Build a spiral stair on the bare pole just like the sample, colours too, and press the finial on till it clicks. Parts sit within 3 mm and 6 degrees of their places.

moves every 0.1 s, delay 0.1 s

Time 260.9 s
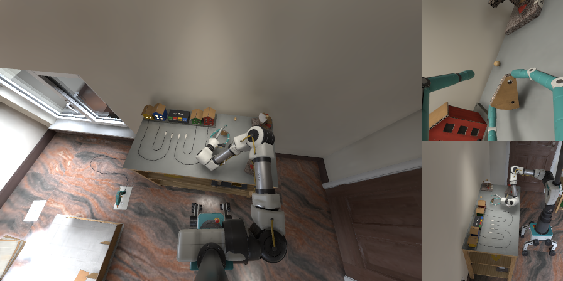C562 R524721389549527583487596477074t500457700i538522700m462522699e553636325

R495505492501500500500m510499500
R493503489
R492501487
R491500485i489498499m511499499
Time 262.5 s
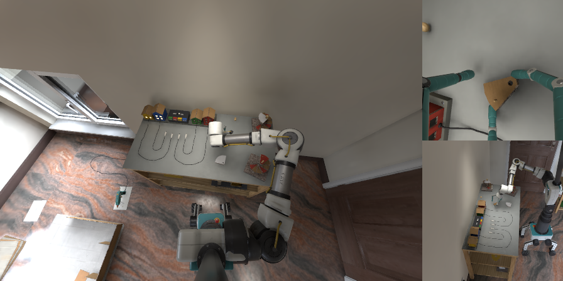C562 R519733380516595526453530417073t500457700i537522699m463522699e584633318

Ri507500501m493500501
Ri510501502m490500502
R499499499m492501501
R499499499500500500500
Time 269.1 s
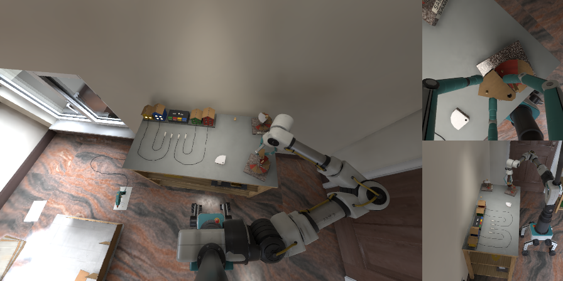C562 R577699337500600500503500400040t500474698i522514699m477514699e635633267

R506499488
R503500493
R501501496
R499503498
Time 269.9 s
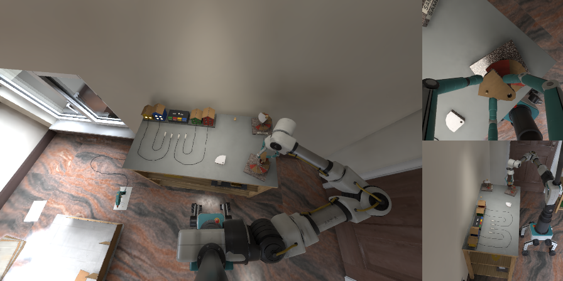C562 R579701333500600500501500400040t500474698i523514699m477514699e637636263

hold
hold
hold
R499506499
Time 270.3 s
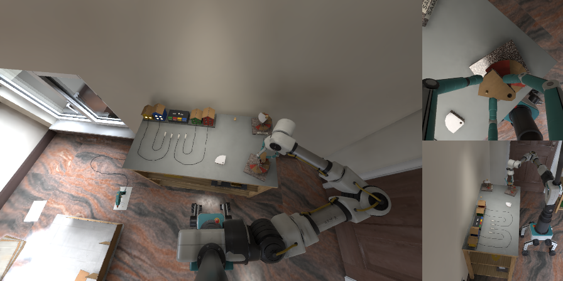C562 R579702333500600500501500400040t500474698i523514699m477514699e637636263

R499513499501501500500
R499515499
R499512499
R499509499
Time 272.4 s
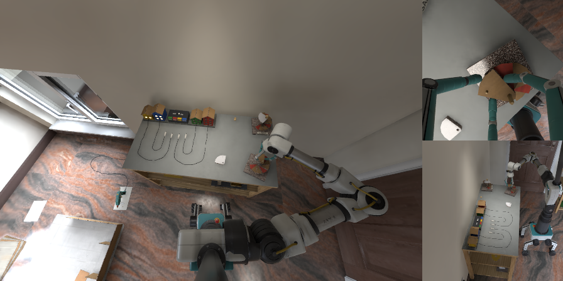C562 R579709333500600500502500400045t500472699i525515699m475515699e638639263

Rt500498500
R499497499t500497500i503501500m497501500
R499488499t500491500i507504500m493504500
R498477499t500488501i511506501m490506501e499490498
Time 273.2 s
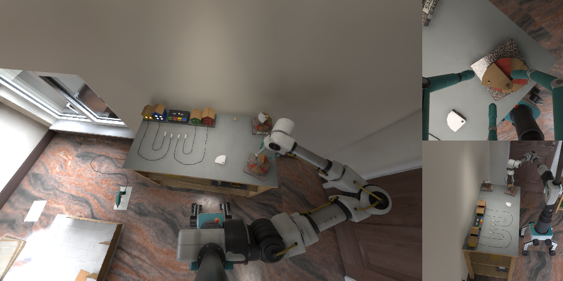C562 R577699333500600500499500400073t500457700i537522700m463522700e637635264

R442497503500536500500
R432506504500541500500e472476542
R432515503500544500500e470479542
R437522502500545501500e468483540
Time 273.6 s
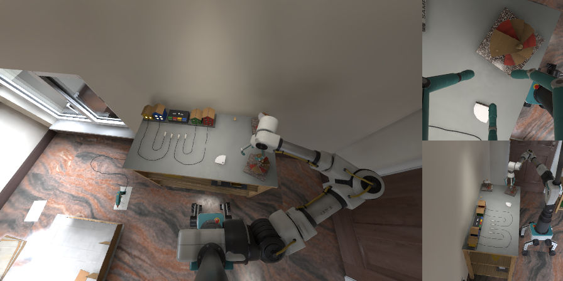C562 R557699335501600500457501410074t500457700i537522700m463522700e630628275

R441529502500546501500
R442535503500546501500
R442538503501546501500
R442539503501545501500e458502541
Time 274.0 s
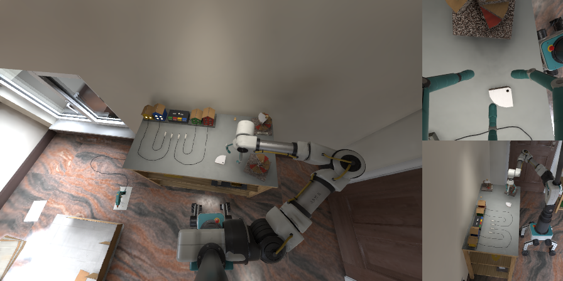C562 R537710336501600500416501446074t500456700i537522700m463522700e617622291

R448536502501541501500
R457531501500535501500
R471525500500524501500
R484520500
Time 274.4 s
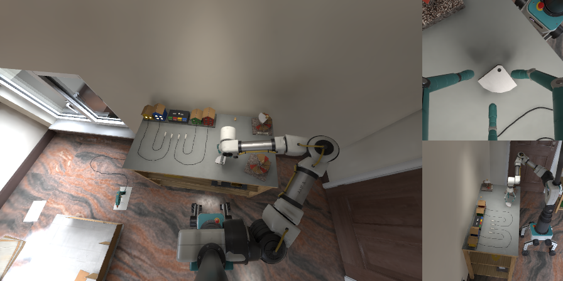C562 R520722337501600500400501491074t500456700i537522700m463522700e603623305

R493512499
R498505499501501501500
R499500499
hold
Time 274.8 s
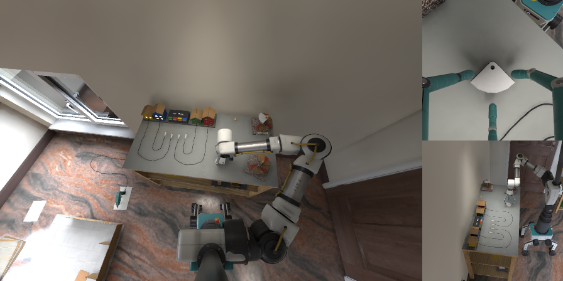C562 R517726337500600500400500498074t500456700i537522700m463522700e599625308

hold
R499505499
R499512499
R499517499
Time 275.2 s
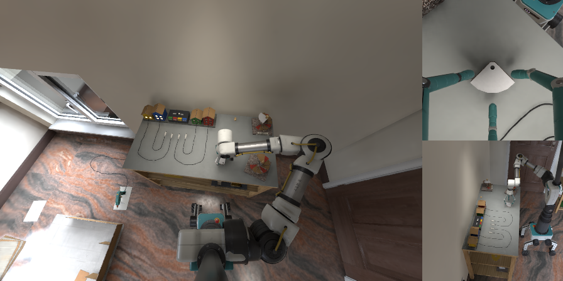C562 R517728337500600500400500498074t500456700i537522700m463522700e600626308

R499518500t500503500i498498500m503498500
R499516499t500509500i493495500m508495500
R500512499t500501499i498499499m502499499e499506502
R499507499t500506499i492495498m508495498
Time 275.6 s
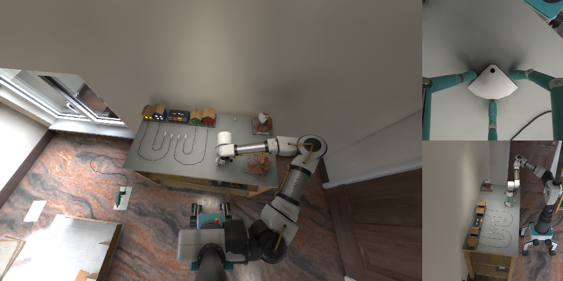C562 R517734337500600500400500498062t500463700i533519700m468519700e599630309

R499503499t500503500i498499500m503498500
Rt500504501i497498501m504498501
Rt500502500i497499500m504498500
Rt500506498i491495498m510494497
Rt500510497i485492496m515491495
Ri486493497m514492496
hold
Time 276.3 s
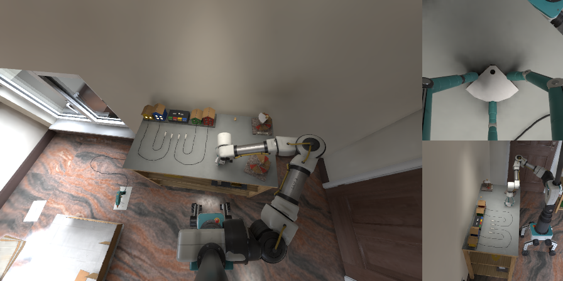C562 R517736337500600500400500498057t500465699i530517699m470517699e599630310

Rt500509499
R499493499
R500482499
R506468498500498499500
R518456496500493499500
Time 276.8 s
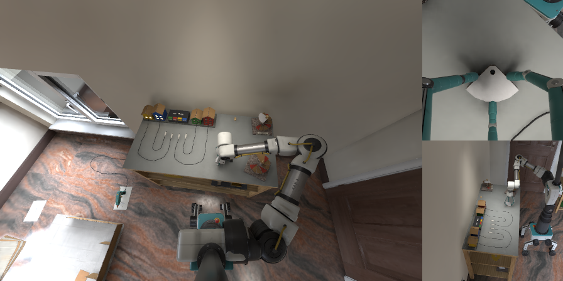C562 R517732337500600500400500498056t500465699i530517699m470517699e599629309

R532449493500488500500e532478468
R544445491500484500500
R552446489500481500500i486495497
R557448489499478499500
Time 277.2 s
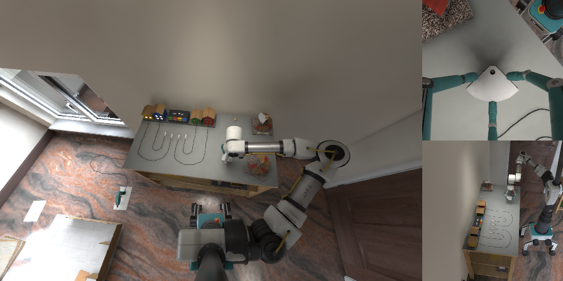C562 R529715335499600501401500483056t500465699i530517699m470517699e609622299

R561454488499478499500
R565463487499479499500e544511446
R565475487500481499500e540517447
R562487487500483499500
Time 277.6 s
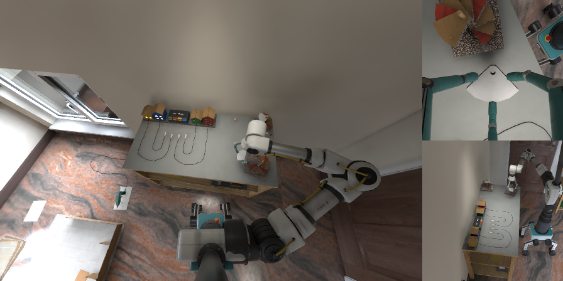C562 R551700331499600501409499459056t500465699i530517699m470517699e625623281

R550496490499486499500
R536501493499490499500
R521502496
R509501497500497498500
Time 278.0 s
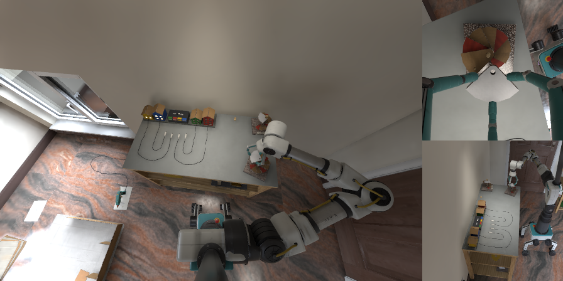C562 R568699328499600500417499444056t500465699i530517699m470517699e635630267

hold
R499499499
hold
hold
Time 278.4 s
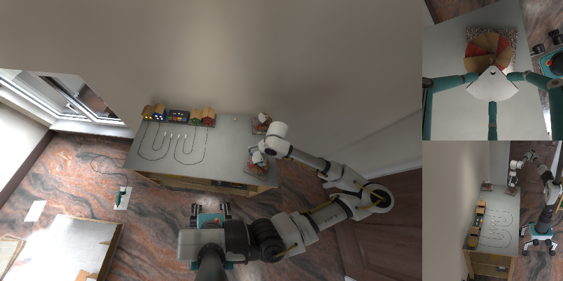C562 R569699328500600500418500443056t500465699i530517699m470517699e636632265

R503499498
R508500498
R510500497
R509500497
R505500498
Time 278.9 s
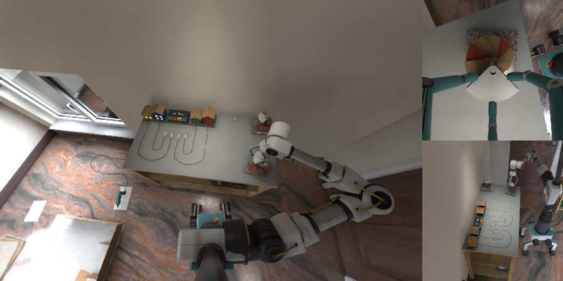C562 R572699328500600500418500443056t500465699i530517699m470517699e637633263

R502501499
R500502499
R499504499
R499504499
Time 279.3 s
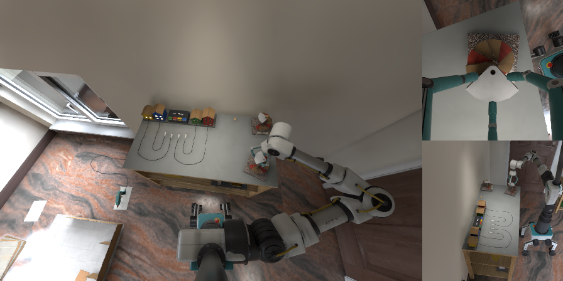C562 R574700327500600500418500443056t500465699i530517699m470517699e637634262

R499504499
R499503499
hold
Ri486495497m515493497
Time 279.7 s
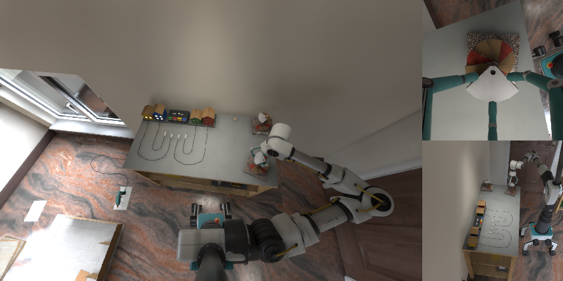C562 R574702327500600500418500443056t500465699i529517699m470517699e637635262

hold
hold
hold
R498502499500499500500
R498506498
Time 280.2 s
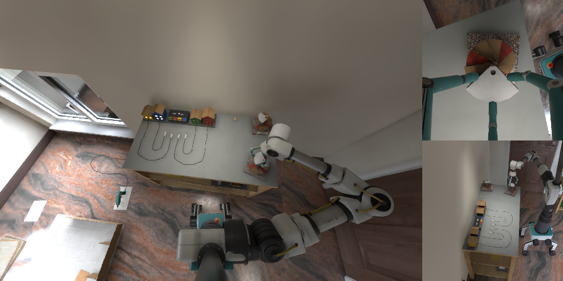C562 R573702327500600500418500443057t500465699i529518699m470518699e637635262

R499509498
R499508498500499500500
R499507499500498500500
R498506499
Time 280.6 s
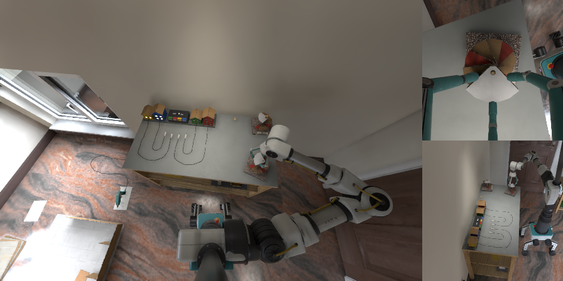C562 R573705327500600500418500442056t500465699i529518699m470518699e638636262

hold
R499501498501499500500
hold
hold
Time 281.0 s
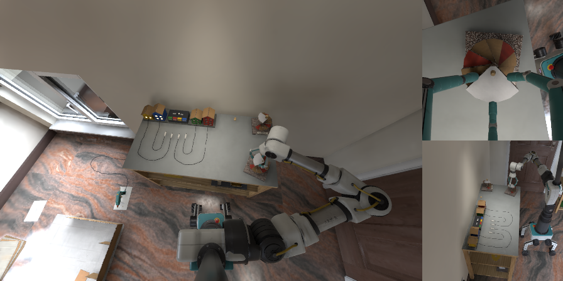C562 R573707327500600500420500441057t500465699i529518699m470518699e638636262

hold
R499498499
R499497499t500506499i490496498m511495498
Rt500502500i497499500m504498500
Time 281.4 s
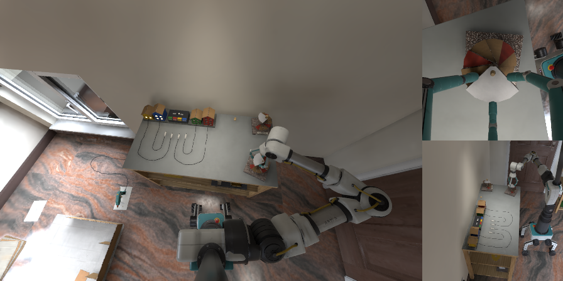C562 R573707327500600500420500440057t500465699i529518699m470518699e638637262

R499497499t500499500i501500500m499500500
Rt500499500i501501500m499500500
Rt500498500i501501500m499501500
Rt500498500i502501500m498501500
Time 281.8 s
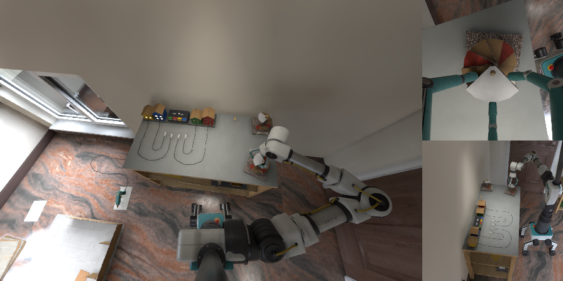C562 R573706327500600500420500440060t500464699i531519699m468519700e638637262

Rt500497500i503502500m497502500
hold
Rt500498500i502501500
Ri502500500
R499497499t500499500m499500500
R499488499e499493498
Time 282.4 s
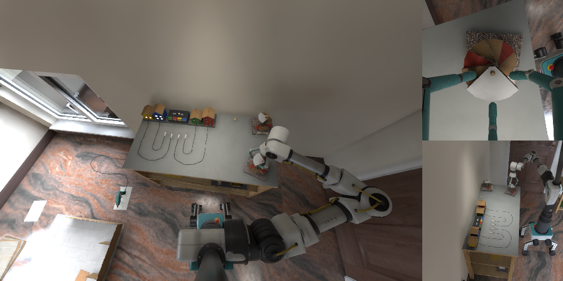C562 R573706327500600500420500440067t500460699i534520699m465520700e638637262

R498477500t500502501i498499501m503498500e499490498
R497467503t500508501i493496501m508496500
R496466509500501500500t500512500i490494500m511494500
R492474526499503500500t500513500i489494500m511494500
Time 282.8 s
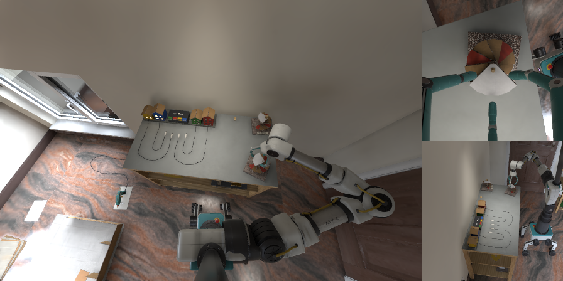C562 R573700328500600501420501440061t500463700i532519700m468519700e637633262

R488485544499504500500t500503499i496498499m503498499
R483497560500505500500t500507498i491495497m509495497e473481545
R481505568501506500500t500503500i497498500m502498500e468484549
R481512569503507500500t500504500i496498500m504498500e468491547
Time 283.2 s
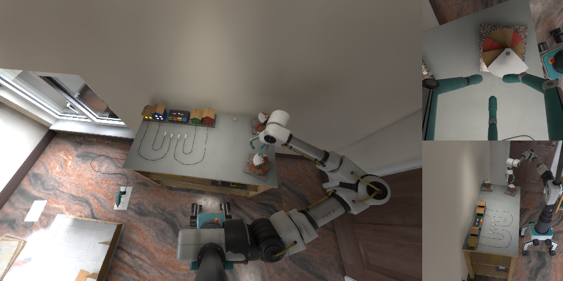C562 R570694341500600499417499444038t500474699i522513698m479513698e631627273

R482518567504507501500t500499501i502501501m498501501e469497543
R483523565506507501500i501500501
R483525564507507501500
R483527564508507502500
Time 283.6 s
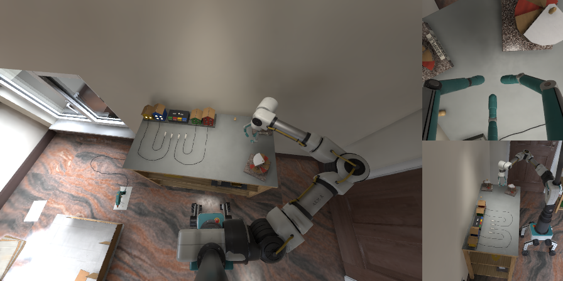C562 R564699365499600502413500451034t500477699i520512699m480512699e619624289

R483527565508507502500m500500501e469515535
R483527566508507502500e465515535
R482527567508507502500e460517536
R482527569506507502500e452522538
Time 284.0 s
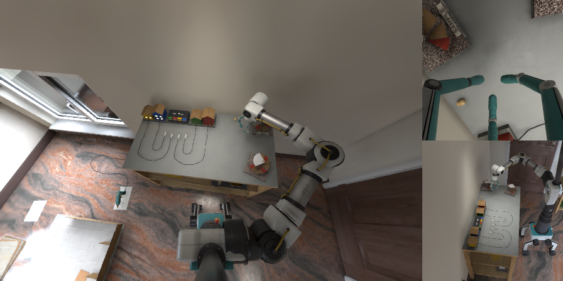C562 R558709389497600510409502459034t500476699i520511700m480512700e607628303

R482527569505507502500e443526540
R483525563503506501500
R485523555503505500500
R490520538502504500500
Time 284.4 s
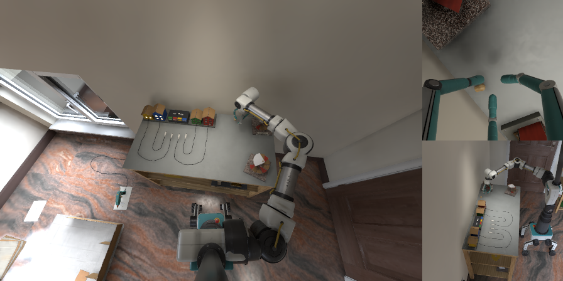C562 R552719413496599514406501466034t500476699i520511700m480512700e588636316

R494517522
R498511510
hold
hold
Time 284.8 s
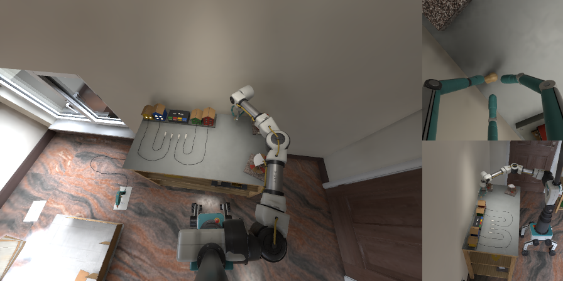C562 R550726424496599515405501469034t500476699i520511700m480512700e574644322

hold
hold
hold
hold
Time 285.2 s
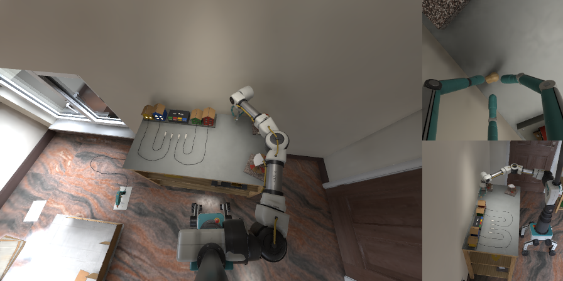C562 R550726424496599516405501469034t500476699i520511700m480512700e574644323

R500498497
hold
hold
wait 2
R499505498501500501500
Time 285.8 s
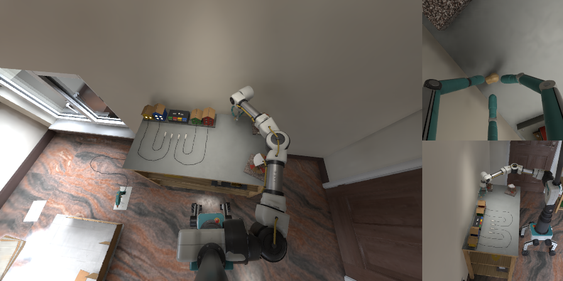C562 R550726424496599516405501470034t500476699i520511700m480512700e575644322

R499511498501501503500
R500517498501501504500
R500518498501501504500t500502500i497498500m503498500
R500516498501501504500t500508500i495497500m505497500
